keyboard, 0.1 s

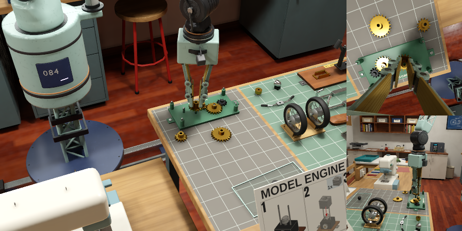R 63 836 1013, 0 100 0, -100 0 8, 16. Camera 907, -1 67 75, 100 1 0

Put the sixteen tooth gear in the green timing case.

> f4 q1 x6
